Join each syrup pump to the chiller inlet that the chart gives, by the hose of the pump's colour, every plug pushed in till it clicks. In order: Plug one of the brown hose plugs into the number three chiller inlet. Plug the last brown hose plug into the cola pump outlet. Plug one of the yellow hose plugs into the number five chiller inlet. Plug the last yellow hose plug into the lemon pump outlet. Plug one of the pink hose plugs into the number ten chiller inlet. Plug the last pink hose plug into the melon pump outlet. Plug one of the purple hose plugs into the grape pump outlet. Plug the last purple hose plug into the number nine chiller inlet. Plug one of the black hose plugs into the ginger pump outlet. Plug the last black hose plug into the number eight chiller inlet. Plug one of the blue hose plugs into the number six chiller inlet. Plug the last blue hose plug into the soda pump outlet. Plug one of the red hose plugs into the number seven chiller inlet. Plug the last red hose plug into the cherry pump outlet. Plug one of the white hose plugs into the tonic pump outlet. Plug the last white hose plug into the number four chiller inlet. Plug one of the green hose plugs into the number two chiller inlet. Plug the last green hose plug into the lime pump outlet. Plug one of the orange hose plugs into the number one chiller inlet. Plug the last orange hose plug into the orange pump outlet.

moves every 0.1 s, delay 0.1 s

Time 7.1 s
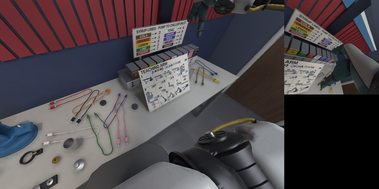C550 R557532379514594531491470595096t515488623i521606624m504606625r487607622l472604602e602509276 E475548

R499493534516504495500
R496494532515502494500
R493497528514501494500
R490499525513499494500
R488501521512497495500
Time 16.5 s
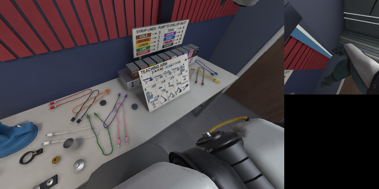C550 R595502409527546585524412540096t515488623i521606624m504606625r487607622l472604602e598507281 E475548

R493500499500498504500
R489502499500496507500
R485505499500494510500
R480506500500493513500
R475506499500492517500
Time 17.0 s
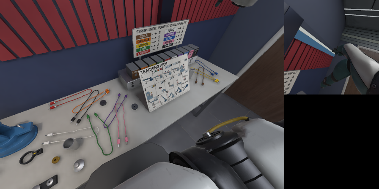C550 R590504409516548586531415542096t515488623i521606624m504606625r487607622l472604602e598507281 E475548

R470506498499490520500
R465507496499488524500
R462507495499487527500
R458506493498487531500
R456503491497486533500
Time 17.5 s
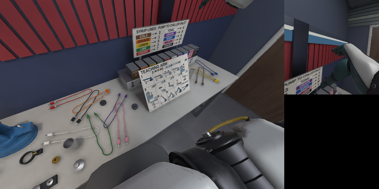C550 R573508408480548585554433551096t515488623i521606624m504606625r487607622l472604602e598507281 E475548

R453501488496485536500
R452498485495485539500
R452494482494485542500
R452490480492485545500
R453487479490486547500
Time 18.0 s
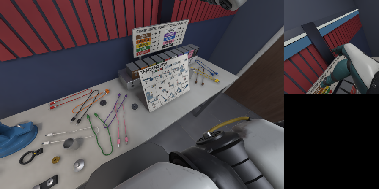C550 R548507400434524571569481570096t515488623i521606624m504606625r487607622l472604602e598507280 E475548

R456483477488486548500
R459480476487486550500
R464478476486486552500
R469476476483487552500
R474475477481487552500
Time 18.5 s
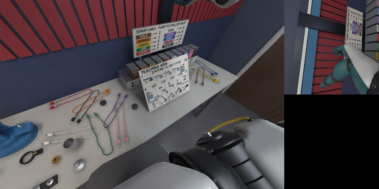C550 R528496389421471554536548580096t515488623i521606624m504606625r487607622l472604602e598506279 E475548

R479474478480488553500
R484475481479488554500
R489476483477488553500
R494479486476489552500
R498481489476489552500
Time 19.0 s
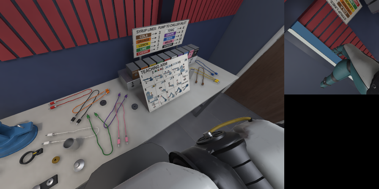C550 R521482380458433560460574555096t515488623i521606624m504606625r487607622l472604602e599506278 E475548

R500484491476490550500
R502488493475490549500
R504490495475491548500
R505494497476492546500
R506497500477493543500
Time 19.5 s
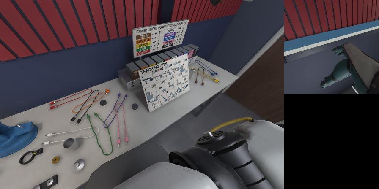C550 R524477378502448585406528519096t515488623i521606624m504606625r487607622l472604602e600507277 E475548

R506500501477494542500
R505502502478495540500
R504504502479496537500
R504505502480496535500
R504506502482497532500
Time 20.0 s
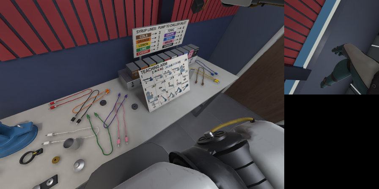C550 R529480380516492598407464512096t515488623i521606624m504606625r487607622l472604602e601508277 E475548

R504507503483498530500
R503507503485499527500
R502507502486500524500
R501507501488500521500
R501506500489500517500
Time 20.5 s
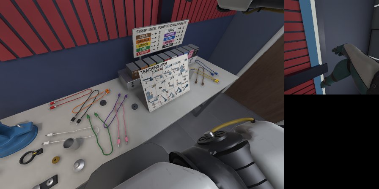C550 R531485381508525596434429524096t515488623i521606624m504606625r487607622l472604602e601508277 E475548

R501506500491500514500
R500504500493501511500
R499503501495501508500
R499501501497500504500
R498500500499500502500
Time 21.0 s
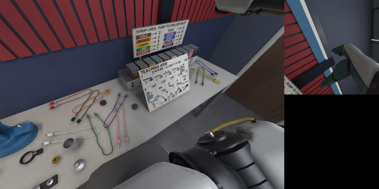C550 R531489381502539592450421534096t515488623i521606624m504606625r487607622l472604602e601508276 E475548

hold
hold
R519496504503504503500
R539494508506508507500
R551497512506510509500
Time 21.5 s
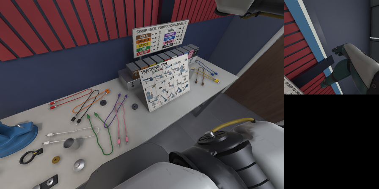C550 R537488382504537593454418534096t515488623i521606624m504606625r487607622l472604602e603510277 E475548

R548502513505510509500
R545509513503511509500
R542515514502511510500
R536521515500511510500
R530526517498510509500
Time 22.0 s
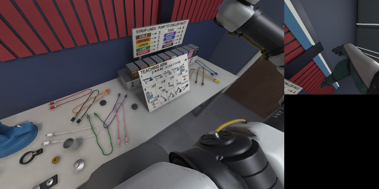C550 R561493389514532594475410535096t515488623i521606624m504606625r487607622l472604602e609541288 E475548

R521531518495509508500e475565536
R512536519493507508500e471554531
R503537518492506508500e472544525
R496538517491505507500
R486535515490502506500
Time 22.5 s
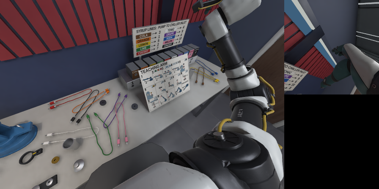C550 R569511397520544587493412546096t515488623i521606624m504606625r487607622l472604602e598570304 E475548

R476536515489500505500
R467534513489498504500
R460532511488496504500
R456527507489494502500
R454522504489493501500
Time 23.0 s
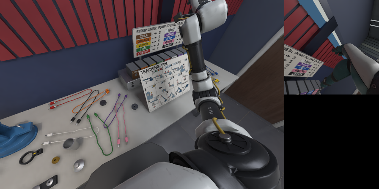C550 R555530404513562578499422563096t515488623i521606624m504606625r487607622l472604602e571588318 E475548

R454517501490493500500
R453513499491492500500
R453511496492491500500
R453508494493490499500
R452505491493490498500
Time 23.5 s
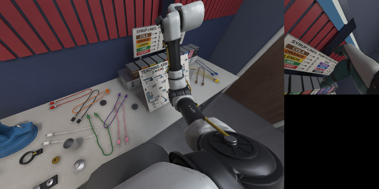C550 R532539404503574568489433573096t515488623i521606624m504606625r487607622l472604602e544592324 E475548

R454502490494490498500
R470500492496493499500
R488499496
R499499498
hold
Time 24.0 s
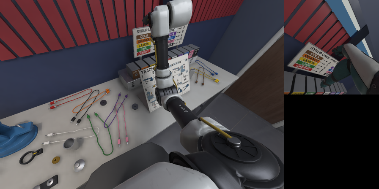C550 R517541402497578562479439576096t515488623i521606624m504606625r487607622l472604602e528591325 E475548

hold
hold
hold
R499497497
hold
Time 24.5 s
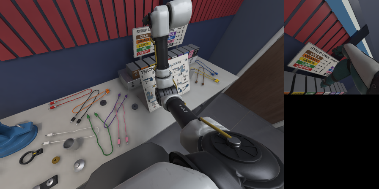C550 R517541402497578562479439576096t515488623i521606624m504606625r487607622l472604602e528591325 E475548

hold
hold
hold
B499497501
B498492504
B498486507
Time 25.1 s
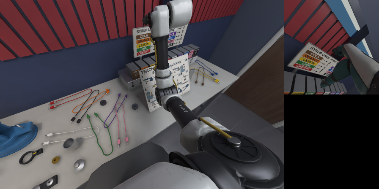C550 R517540401497578562479439576096t515488623i521606624m504606625r487607622l472604602e528591325 E475548

B497480510
B495474513
B494469516
B494464518
B493459520
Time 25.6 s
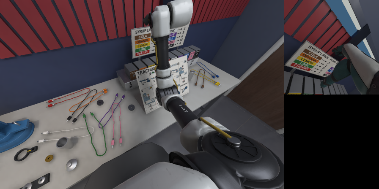C550 R517540402497578562479439576096t515488623i521606624m504606625r487607622l472604602e528591325 E475548

B492456522
B492453524
B492450526
B491448526
B491447527
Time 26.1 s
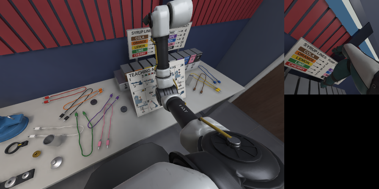C550 R517540402497578562479439576096t515488623i521606624m504606625r487607622l472604602e527591324 E475548

B491446527
B491447527
B491447526
B492450525
B492452524
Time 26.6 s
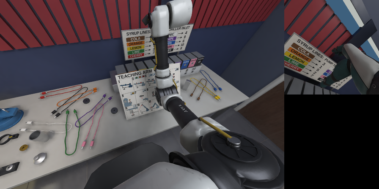C550 R517540401497578562479439576096t515488623i521606624m504606625r487607622l472604602e526591324 E475548

B492455523
B493458521
B494463519
B494468516
B495473514
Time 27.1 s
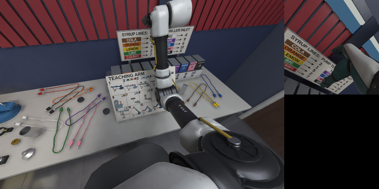C550 R516540401497578562479438576096t515488623i521606624m504606625r487607622l472604602e526591325 E475548

B496479511
B497485508
B498490505
hold
B499497502
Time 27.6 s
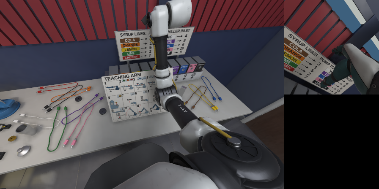C550 R516540401497578562479439576096t515488623i521606624m504606625r487607622l472604602e526591325 E475548

B496494503
B493488506
B491483509
B489479512
B486475515
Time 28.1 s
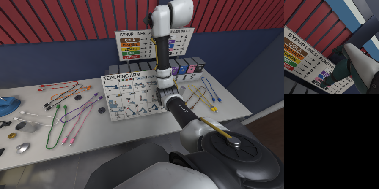C550 R517540401497578562479438576096t515488623i521606624m504606625r487607622l472604602e528591325 E475548

B484470517
B482467519
B480464521
B479461522
B478458524
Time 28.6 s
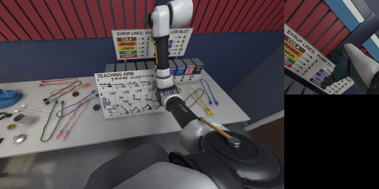C550 R517540401497578562479439576096t515488623i521606624m504606625r487607622l472604602e527591325 E475548

B477457525
B477456525
B476454526
B476455526
B476456525
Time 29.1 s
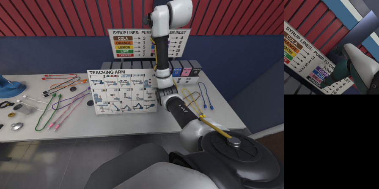C550 R517541401497578562479439576096t515488623i521606624m504606625r487607622l472604602e526591325 E475548

B477456525
B478457524
B478459523
B479462522
B481465520
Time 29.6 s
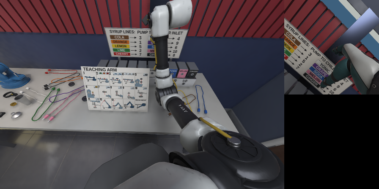C550 R517541401497578562479439576096t515488623i521606624m504606625r487607622l472604602e526591325 E475548

B483468518
B485472516
B487476514
B489480512
B492485509
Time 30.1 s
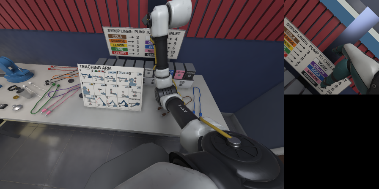C550 R516541401497578562479439576096t515488623i521606624m504606625r487607622l472604602e526591325 E475548

B494490506
hold
B498498501
B496496503
B492492506
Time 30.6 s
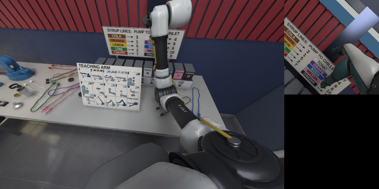C550 R516540401497578562479439576096t515488623i521606624m504606625r487607622l472604602e527591325 E475548

B487488509
B483484511
B478481514
B475478517
B471474519
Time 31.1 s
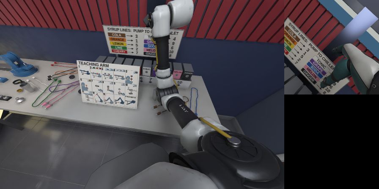C550 R517541401497578562479439576096t515488623i521606624m504606625r487607622l472604602e528591325 E475548

B469471521
B466469523
B464467524
B462465525
B462464526
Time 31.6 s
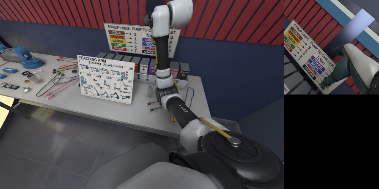C550 R517541401497578562479439576096t515488623i521606624m504606625r487607622l472604602e527591326 E475548

B461463527
B460464527
B460464527
B462465526
B464466525
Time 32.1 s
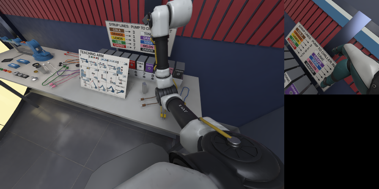C550 R517540401497578562479439576096t515488623i521606624m504606625r487607622l472604602e526591326 E475548

B465468523
B467470522
B471473520
B474476518
B477479515
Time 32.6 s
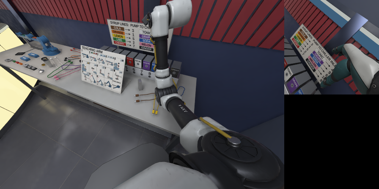C550 R516540402497578562479438576096t515488623i521606624m504606625r487607622l472604602e526591326 E475548

B480482513
B485486510
B489491507
B494495504
hold
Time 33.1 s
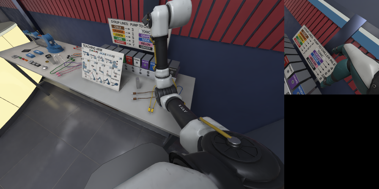C550 R516540401496578562479438576096t515488623i521606624m504606625r487607622l472604602e526591326 E475548

hold
hold
hold
hold
hold
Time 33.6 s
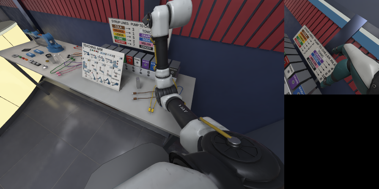C550 R517541401497578562479439576096t515488623i521606624m504606625r487607622l472604602e528591325 E475548

hold
hold
R493511500496499500500t500503501i500497501m500496500r500497500l500498501
R488527501492499499500t500512501i500488501m500488500r500488500l500491505
R481545501487498499500m500488500r500488500
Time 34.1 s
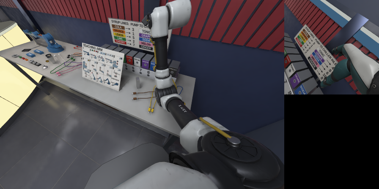C550 R515544402496580560478441578096t515490624i521603625m504604625r488604622l472603603e527591325 E475548

R477555501484498499500t500512500i500489500m500488500r500489500l501493503
R475560501482498499500t500511500i500490500m500489500r500489500l501490503
R474561500482498498500t500511501i500494501m500497500r500493500l500494502
R475561498483498498500t500505500i500497500m500496500l499497500
R475561497484498499500t500510500i500496500m500497500r500498500l499501499
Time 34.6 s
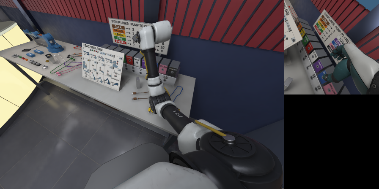C550 R505570402496593537475463590064t515508625i521586626m504587625r488587622l473586610e521599319 E475548

R476562496484498499500t501525496i500487499m500492499
R476563495485497498500t500504500i500498500m500498500
R478563494486498498500t500489500i500504500m500501500
R480561493487498498500
R486549494490499498500
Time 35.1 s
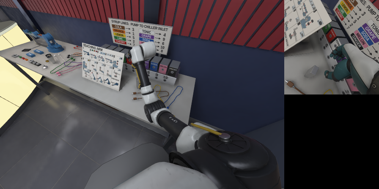C550 R493606399498600508471492595054t515515624i521583626m504584625r488585622l473583611e515607311 E475548

R492533496494500499500
R498515498
hold
R500498499500500499500
hold
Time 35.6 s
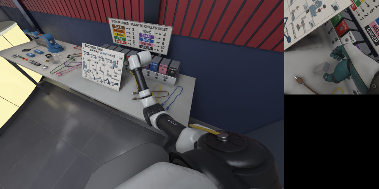C550 R490618398500600500470500595060t515510624i521584626m504584625r488585622l473583611e514610308 E475548

R499498499500500500500
R499502499
R500510498
R500517497
R500520497
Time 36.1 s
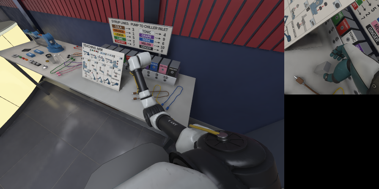C550 R490620398500600500470500595060t515510624i521584626m504584625r488585622l473583611e514610308 E475548

R500519498
R500519498
R500515498
hold
hold
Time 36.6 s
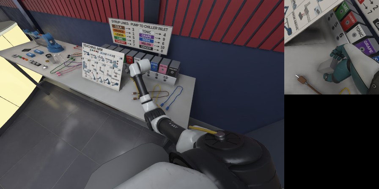C550 R490631397500600500470500595060t515510624i521584626m504584625r488585622l473583611e515614304 E475548

hold
R499498499
Rt500506500i500496499m500495500r500495500l499503498
Rl499503498
Rt500505500i500495500m500495500r500495500l499503498
Rt500504500i500495500m500495500r500495500l499503498
Rt500504500i500495500m500495500r500495500l499503498
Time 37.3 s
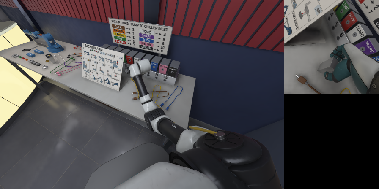C550 R490631397500600500470500596050t515515624i521580625m504579625r488580622l473583611e515614304 E475548

Rt500504500i500495500m500495500r500495500l499503498
Rt500504500i500496500m500495500r500495500l499508498
Rt500504500i500496500m500495500r500495500
Rt500504500i500496500m500495500r500495500
Rt500504500i500496500m500495500r500495500
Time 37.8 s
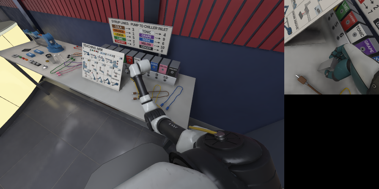C550 R490631397500600500470500595038t515520624i521573625m504572625r488573622l473587610e515614304 E475548

Rt499499500i500496500m500501500r500495500
Rt500505499i500499500m500499499
Rt501512497i500496499m500497499
Rt501518496i500493498m500495499l500499500
hold
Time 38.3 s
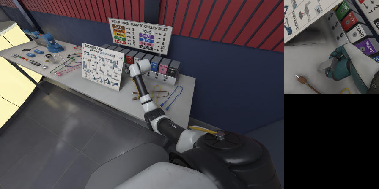C550 R490631397500600500470500595033t515523624i521570625m504570625r488566622l472591609e515614304 E475548

Ri500491498m500494498l500499500
Rm500493498r500499500l500498500
hold
Rl500498500
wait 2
Ri499491498l500498500
R501498499
hold
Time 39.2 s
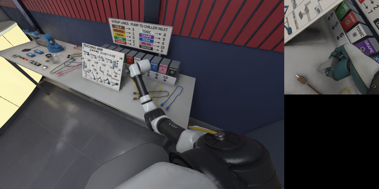C550 R490631397500600500470500595031t515524624i521570625m504570625r488564622l472586609e515614304 E475548

hold
Rl500499500
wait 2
R500494499
R500488499l500499500
R499478500
R499471499
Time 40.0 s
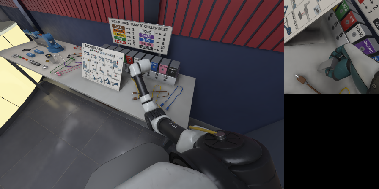C550 R491630397500600500470500596031t515524624i521570625m504570625r488564622l472583609e516614304 E475548

R499477498
R499488498l500499500
hold
hold
hold
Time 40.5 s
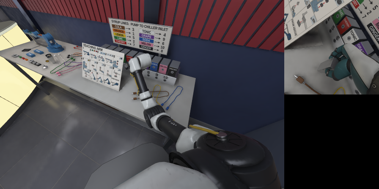C550 R490622397500600500470500596031t515524624i521570625m504570625r488564622l472582609e514611307 E475548

R510492498500503500500t501520495i500489498m501493498l500498500
R521486498500507500500i500488497
R536480496500511500500t502521494i500487497m500491497r500499500
R544480494500513500500l500498500
R550483491500515500500
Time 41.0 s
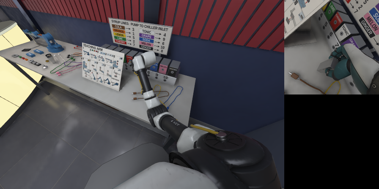C550 R501618397500600500481500598031t515524624i521570625m504570625r488564622l472580609e519612308 E475548

R550486490500516500500
R551490488500518500500t501521494l500498500
R550492487500518499500
R550494485499519499500
R550494485500520500500l500498500
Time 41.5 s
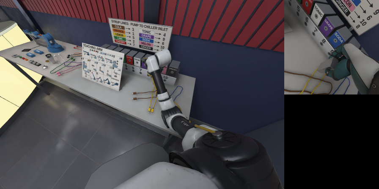C550 R526613392500600500510500599031t516524624i521570625m504570625r488564622l472577609e537615307 E475548

R551495485500521500500
R551496485500522500500
R551495485500523499500l500498500
R552495487500523499500
R551497492500522498500
